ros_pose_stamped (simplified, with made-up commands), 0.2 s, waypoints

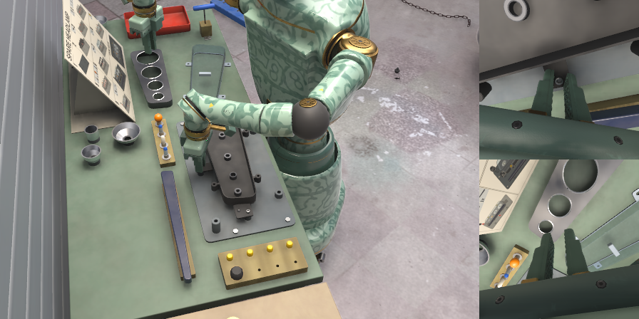R 422 -282 173, 0 0 -100, -91 -40 0, 15. L 525 113 42, 0 0 -100, 79 62 0, 14. Base. Camera 1057 946 1083, -44 -54 -72, -78 62 0
right_pose: {position: {x: 0.4216, y: -0.2822, z: 0.1729}, orientation: {x: 0.838, y: -0.546, z: 0.001, w: 0.002}}
right_gripper: {position: 0.0154}
left_pose: {position: {x: 0.5247, y: 0.1133, z: 0.0423}, orientation: {x: -0.438, y: -0.899, z: 0.002, w: 0.002}}
left_gripper: {position: 0.0145}
base: {forward: 0.0000, left: 0.0000, turn_left: 0.000}

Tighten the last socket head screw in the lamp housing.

right_pose: {position: {x: 0.4211, y: -0.2815, z: 0.1728}, orientation: {x: 0.834, y: -0.551, z: 0.003, w: 0.003}}
left_pose: {position: {x: 0.5244, y: 0.1131, z: 0.0434}, orientation: {x: -0.011, y: -1.000, z: 0.002, w: 0.001}}
base: {forward: 0.0000, left: -0.0002, turn_left: 0.001}
